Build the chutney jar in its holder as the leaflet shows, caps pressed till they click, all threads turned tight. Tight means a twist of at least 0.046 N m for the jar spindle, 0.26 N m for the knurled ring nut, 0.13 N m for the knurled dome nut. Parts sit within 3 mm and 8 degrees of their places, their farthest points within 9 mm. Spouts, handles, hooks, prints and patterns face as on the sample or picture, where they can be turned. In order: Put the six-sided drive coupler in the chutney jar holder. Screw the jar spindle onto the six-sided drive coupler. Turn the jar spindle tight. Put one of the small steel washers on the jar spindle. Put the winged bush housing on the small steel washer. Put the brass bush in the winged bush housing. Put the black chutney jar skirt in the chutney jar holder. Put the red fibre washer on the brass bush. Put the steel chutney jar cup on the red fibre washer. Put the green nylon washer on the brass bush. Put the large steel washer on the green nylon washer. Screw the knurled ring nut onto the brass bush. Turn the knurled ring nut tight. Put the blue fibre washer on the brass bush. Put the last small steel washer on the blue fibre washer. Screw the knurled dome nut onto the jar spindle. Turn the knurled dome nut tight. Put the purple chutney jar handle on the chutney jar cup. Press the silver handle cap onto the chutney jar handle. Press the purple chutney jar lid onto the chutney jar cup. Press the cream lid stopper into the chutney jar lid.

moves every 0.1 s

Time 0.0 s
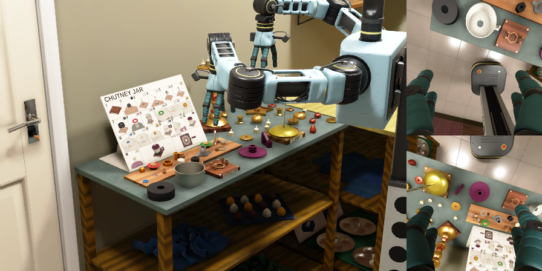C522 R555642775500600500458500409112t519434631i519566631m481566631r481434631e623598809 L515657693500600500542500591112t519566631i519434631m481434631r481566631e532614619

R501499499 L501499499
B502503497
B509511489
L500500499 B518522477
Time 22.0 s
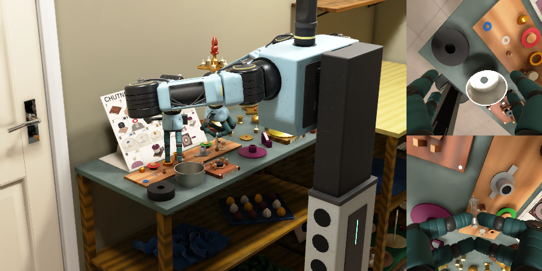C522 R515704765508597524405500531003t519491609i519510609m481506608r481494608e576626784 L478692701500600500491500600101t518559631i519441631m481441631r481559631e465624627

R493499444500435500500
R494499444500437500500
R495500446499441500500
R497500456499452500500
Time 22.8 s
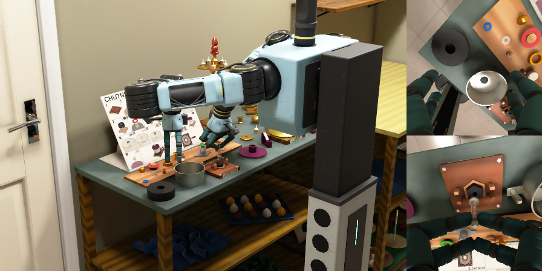C522 R511704739484597519423500436003t519491609i519510609m481506608r481494608e570624780 L477692701500600500491500600101t518559631i519441631m481441631r481559631e465624627

hold
hold
R501501500
R501503501500500501500
R500505501499500502500
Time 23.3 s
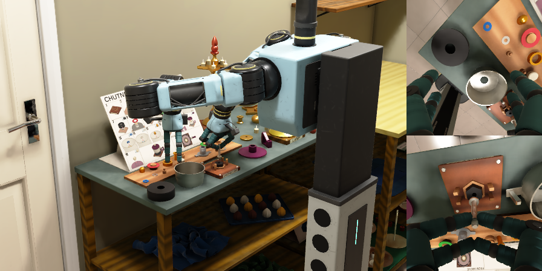C522 R511704738484597518424500435003t519491609i519510609m481506608r481494608e570624780 L477692701500600500491500600101t518559631i519441631m481441631r481559631e465624627

R500506501
R501506500499500502500
R501506500
R501507500
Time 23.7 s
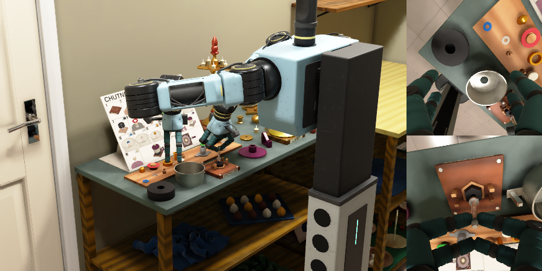C522 R511707739482597517424498435003t519491609i519510609m481506608r481494608e571625780 L477692701500600500491500600101t518559631i519441631m481441631r481559631e465624627

R501507500
R501507500
R502507500
R502506500
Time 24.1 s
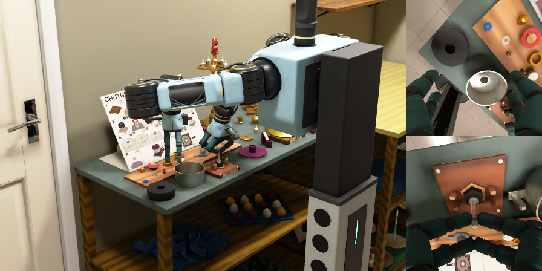C522 R511709739482597517424498435003t519491609i519510609m481506608r481494608e570626780 L477692701500600500491500600101t518559631i519441631m481441631r481559631e465624627

hold
R501499500
hold
hold
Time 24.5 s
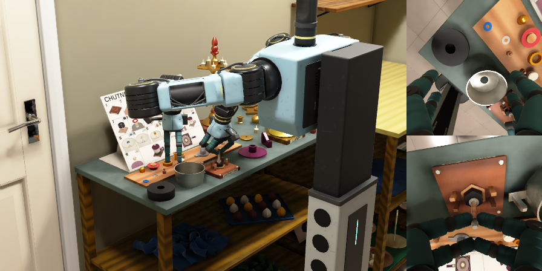C522 R511709739482597517424497435002t519491609i519510609m481506608r481494608e570627780 L477692701500600500491500600101t518559631i519441631m481441631r481559631e465624627

hold
hold
hold
R503500501500512500500
R506500502500527500500
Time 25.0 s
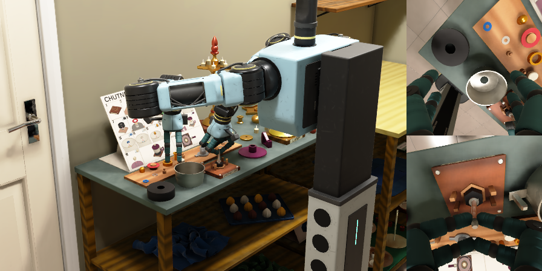C522 R511709739483597518421497439003t519491609i519510609m481506608r481494608e570627780 L478692701500600500491500600101t518559631i519441631m481441631r481559631e465624627

R509500502500548500500
R512500502500564500500
R513500500500574500500
R514500499500579500500
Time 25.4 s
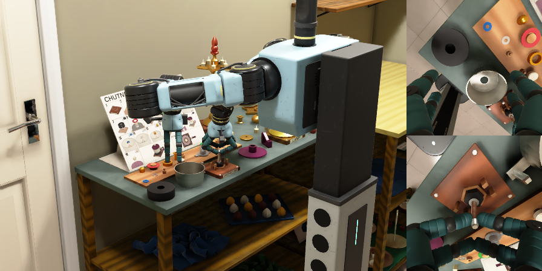C522 R515709740498597524400497503003t519491609i519510609m481506608r481494608e568630777 L477692701500600500491500600101t518559631i519441631m481441631r481559631e465624627

R514500496501581500500
R513500494501581500500
R511500491501581500500
R509500489500581500500
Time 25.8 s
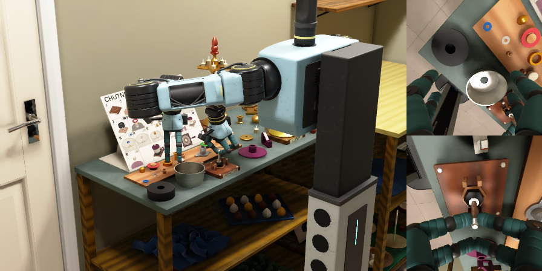C522 R519709738518597517439497579003t519491609i519510609m481506608r481494608e567636774 L477692701500600500491500600101t518559631i519441631m481441631r481559631e465624627

R506500488500581500500
R503500487500581500500
R500500487500581500500
R498500488500581499500
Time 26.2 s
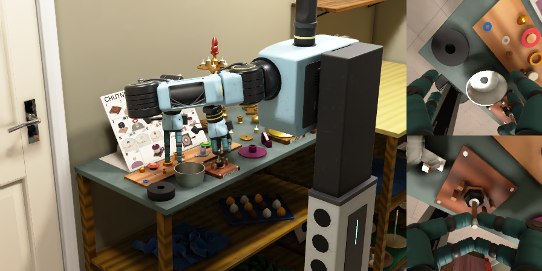C522 R520709733524597497523498597003t519491609i519510609m481506608r481494608e570642775 L477692701500600500491500600101t518559631i519441631m481441631r481559631e465624627

R495500489500581499500e519519505
R493500491500581499500
R491500493500582500500
R489500495500582500500
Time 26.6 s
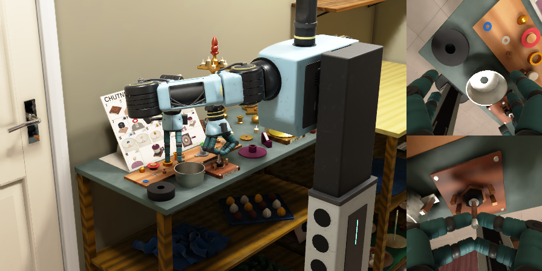C522 R517709730513597479590497543003t519491609i519510609m481506608r481494608e576647777 L477692701500600500491500600101t518559631i519441631m481441631r481559631e465624627

R489500498500582500500
R488500500500581500500
R489500504499581500500
R490500506499581501500
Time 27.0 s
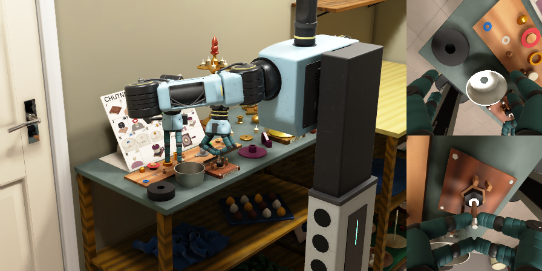C522 R512709730492597477590497457003t519491609i519510609m481506608r481494608e583651779 L477692701500600500491500600101t518559631i519441631m481441631r481559631e465624627

R492500509499581501500
R493500510500582501500
R496500512500582500500
R498500512500580500500
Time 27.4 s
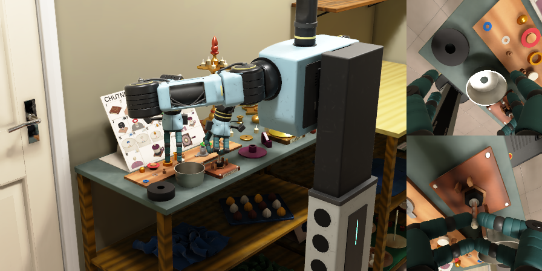C522 R510709733477597492523498403003t519491609i519510609m481506608r481494608e588656777 L478692701500600500491500600101t518559631i519441631m481441631r481559631e465624627

R501500511500569501500
R502500509500555501500t500503498i500495497m500497498r500503498
R502499505500536501500t500501499i500498499m500499499r500501499
Rt500499500i500501500m500501500r500499500
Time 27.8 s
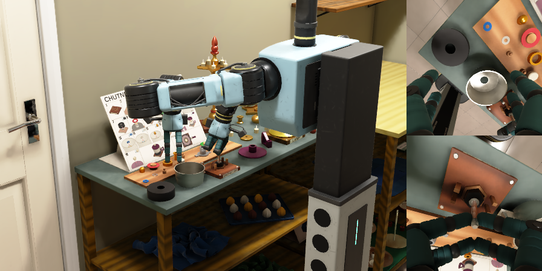C522 R510709736476597506466497406004t519491609i519510609m481506608r481494608e588661773 L477692701500600500491500600101t518559631i519441631m481441631r481559631e465624627

R501497501t500497500i500503500m500503500r500497500
R501496500500500500500t500495500i500505500m500505500r500495500
R501496498500489500500t500493499i500507499m500508500r500492500
R501497496500475500500t500495500i500504500m500507501r500493501
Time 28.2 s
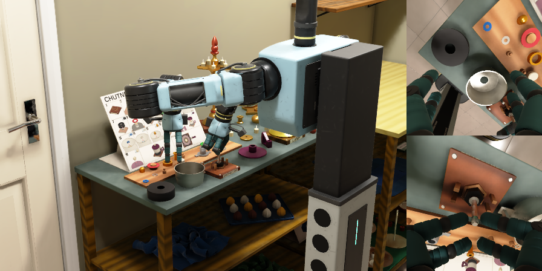C522 R510709736476597506468498405015t519485609i519516609m481512608r481488608e588661773 L477692701500600500491500600101t518559631i519441631m481441631r481559631e465624627

R501500493500456500500t500498500i500501500
R501501490500439500500
R503502489500428500500
R504502489500424501500
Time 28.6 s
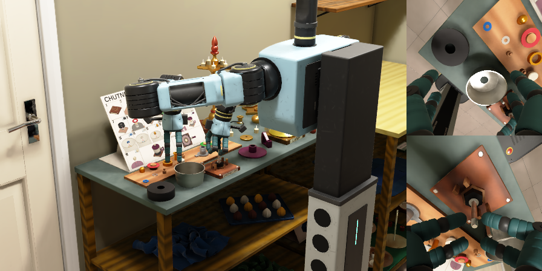C522 R510709733478597491531498405016t519484609i519516609m481515609r481485609e588657777 L478692701500600500491500600101t518559631i519441631m481441631r481559631e465624627

R507502490500422501500
R509503491500422501500
R511503493500421501500
R512503495500421500500
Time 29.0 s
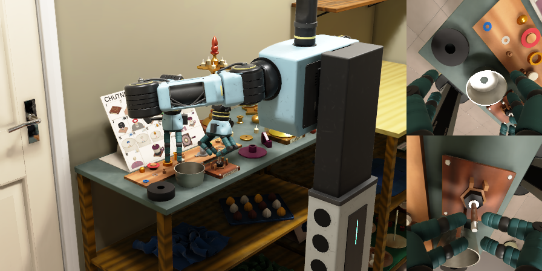C522 R513710730492597477592498461016t519484609i519516609m481516609r481484609e585652779 L478692701500600500491500600101t518559631i519441631m481441631r481559631e465624627

R513502497500421500500
R513502499499421500500
R513502502499421500500
R512502505499421500500
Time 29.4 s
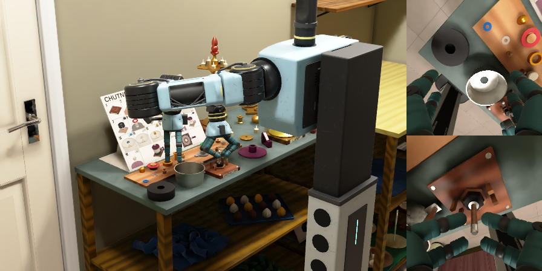C522 R517711730513597479589498545016t519484609i519516609m481516609r481484609e578648777 L477692701500600500491500600101t518559631i519441631m481441631r481559631e465624627

R510502508499421501500
R509503509499421501500
R507503511500421500500
R504503512500421500500
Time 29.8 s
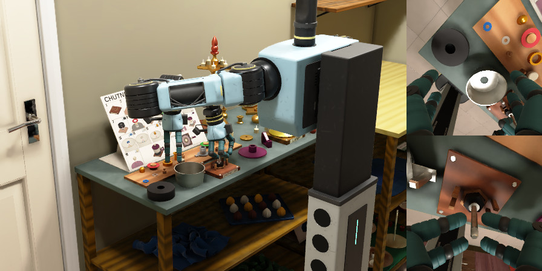C522 R520712733524597495524499597016t519484609i519516609m481516609r481484609e572644775 L477692701500600500491500600101t518559631i519441631m481441631r481559631e465624627

R501502512500421500500
R499502511500422500500
R497502511500422500500
R494503510500422500500
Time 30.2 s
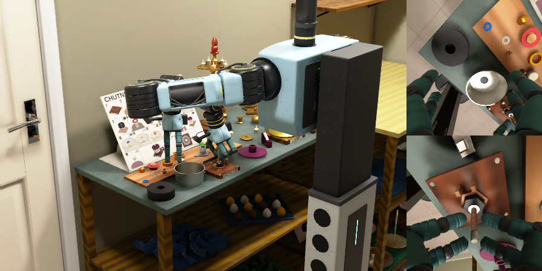C522 R519713737519597515442499581016t519484609i519516609m481516609r481484609e567639773 L477692701500600500491500600101t518559631i519441631m481441631r481559631e465624627

R492503508500421499500
R491503506500421499500
R490503504500421499500
R490503501500423500500
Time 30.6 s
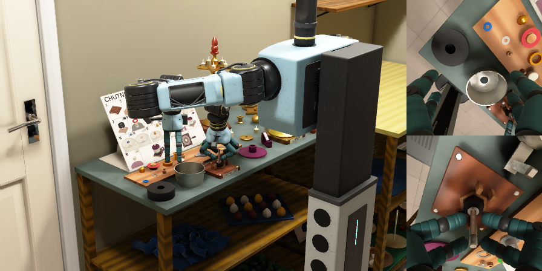C522 R515714739502597525400500508016t519484609i519516609m481516609r481484609e566634774 L477692701500600500491500600101t518559631i519441631m481441631r481559631e465624627

R492502499500434500500
R494501498500447500500
R496500499500467500500
R498500499
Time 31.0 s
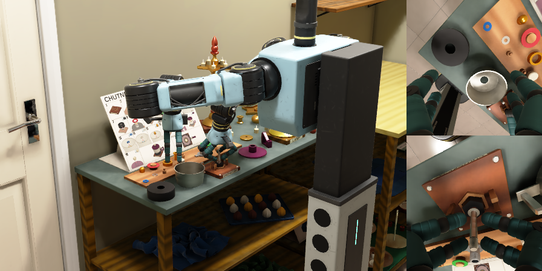C522 R512715739488597522411500454016t519484609i519516609m481516609r481484609e567630776 L477692701500600500491500600101t518559631i519441631m481441631r481559631e465624627

R500500500500494500500
hold
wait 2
R502502500
R502503500t500505500i500495500m500495500r500505500
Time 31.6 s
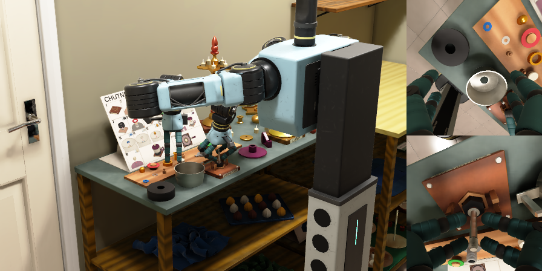C522 R512715739488597522412500452016t519484609i519516609m481516609r481484609e567630777 L477692701500600500491500600101t518559631i519441631m481441631r481559631e465624627

R502503500
Rt500505500i500495500m500495500r500505500
Rt500505500i500495500m500495500r500505500
Rt500505500i500495500m500495500r500505500
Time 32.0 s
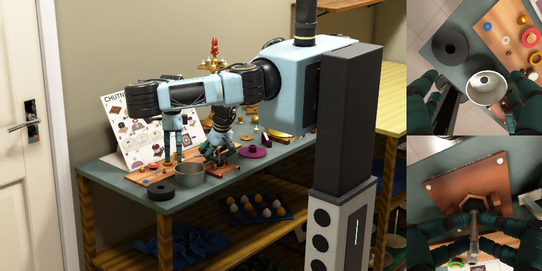C522 R512716739488597522412500452005t519489609i519511609m481510609r481490609e567630776 L477692701500600500491500600101t518559631i519441631m481441631r481559631e465624627

Rt500499500i500500499m500495500r500505500
Rt500501499i500498499m500499500r500501500
Rt500507495i500489492m500493494r500507494
Rt500512490i500482484m500485485r500515485
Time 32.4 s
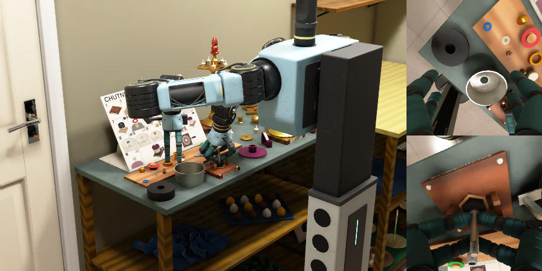C522 R512716739488597522412500452005t519490609i519511610m481506608r481494608e567630776 L477692701500600500491500600101t518559631i519441631m481441631r481559631e465624627

Rt500516485i500477477m500481479r500519479
R502500500500502500500m500483482r500517482
R503501501500512500500
R505503501500525500500
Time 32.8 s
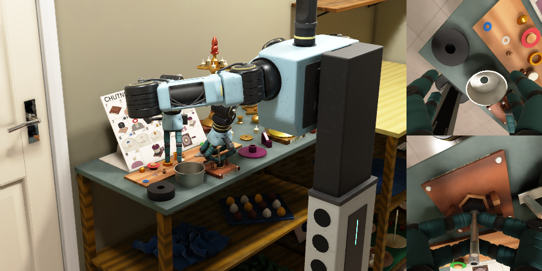C522 R513716739489597522410500457005t519490609i519511610m481505606r481495606e567630776 L477692701500600500491500600101t518559631i519441631m481441631r481559631e465624627

R508503501500544500500
R511503501500560500500e497520491
R513503499500571500500
R513503497501577500500
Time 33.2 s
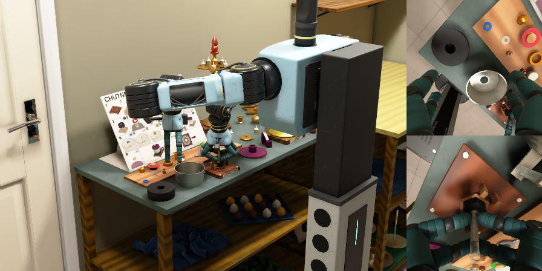C522 R516716740504597524402500518005t519490609i519511610m481505606r481495606e567635774 L478692701500600500491500600101t518559631i519441631m481441631r481559631e465624627

R512503494501579499500
R511503492501579499500
R509503490500579499500
R507503489500579499500
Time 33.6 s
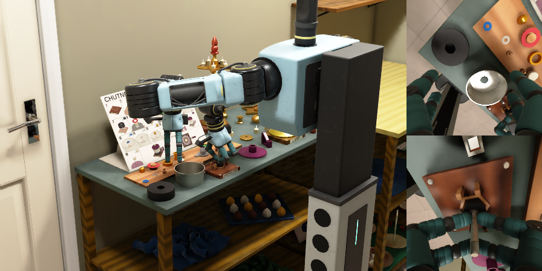C522 R519716737521597512450500586005t519490609i519511610m481505606r481495606e567641773 L478692701500600500491500600101t518559631i519441631m481441631r481559631e465624627

R505503488500579499500
R502503487501579499500
R500503488500579499500
R497503488500579499500
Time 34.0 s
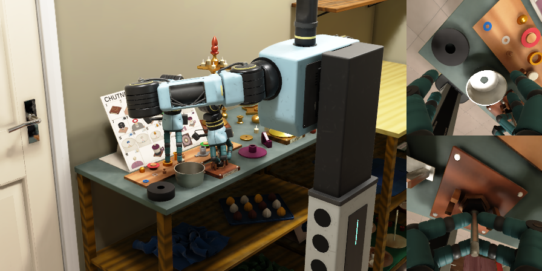C522 R520716733523597492533500595005t519490609i519511610m481505606r481495606e571646773 L478692701500600500491500600101t518559631i519441631m481441631r481559631e465624627

R495503490500579499500
R493503491499579499500
R491503493499579499500e525518505
R490503496499580500500
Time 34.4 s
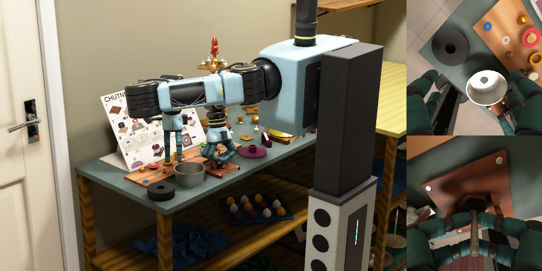C522 R517716730509597478593500537005t519490609i519511610m481505606r481495606e578650776 L478692701500600500491500600101t518559631i519441631m481441631r481559631e465624627

R489503498499580500500
R489503501499579500500
R490503504499579500500
R491503506499579500500
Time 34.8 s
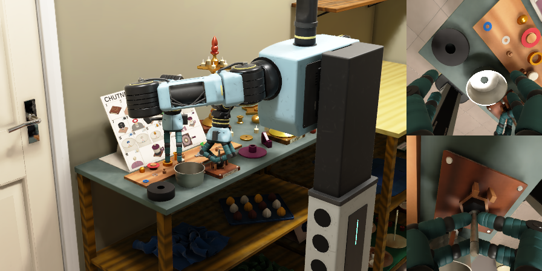C522 R512716730489597479589500454005t519490609i519511610m481505606r481495606e585655777 L478692701500600500491500600101t518559631i519441631m481441631r481559631e465624627

R493503508499579500500
R495503510499579501500
R497503511499579501500
R499503512500578501500
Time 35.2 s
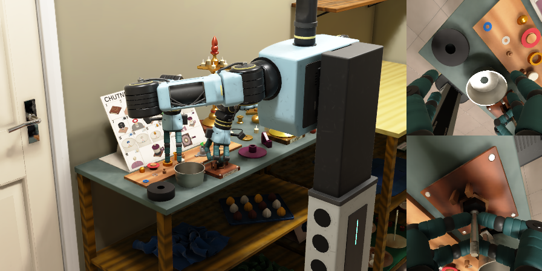C522 R510716733477597494523500403005t519490609i519511610m481505606r481495606e589660774 L477692701500600500491500600101t518559631i519441631m481441631r481559631e465624627

R501503510500568501500
R502503508500554501500
R503501505500534501500
R502500502t500513490i500481484m500487488r500513488
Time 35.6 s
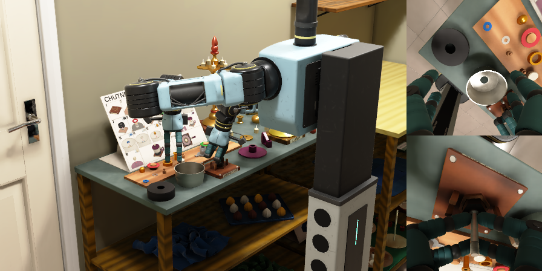C522 R510716736477597508468500405005t519490609i519511610m481505606r481495606e589666769 L478692701500600500491500600101t518559631i519441631m481441631r481559631e465624627

Rt500505497i500493495m500495496r500505496
R502499500t500499500i500501500m500501500r500499500
R501497500t500496500i500503500m500503500r500497500
R501496499500499500500t500494500i500506500m500505500r500495500
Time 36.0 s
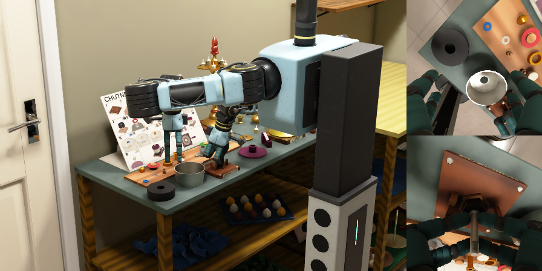C522 R510716736477597508465500406009t519488609i519512610m481507607r481493607e589666769 L477692701500600500491500600101t518559631i519441631m481441631r481559631e465624627

R501495498500488500500t500494500i500507500m500508501r500492501
R500496495500473500500t500497500i500503500
R501498493500453500500m500505502r500495502
R501499490500437500500i500499499m500503501r500497501
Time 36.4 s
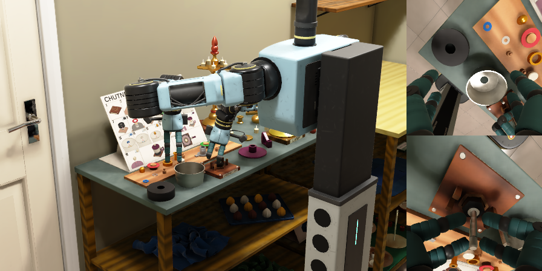C522 R510715734476597501496500400017t519483609i519517610m481514608r481486608e590664771 L477692701500600500491500600101t518559631i519441631m481441631r481559631e465624627

R504500489500426500500t500501500
R505499489499422500500
R508499490499420500500
R509499491499419500500
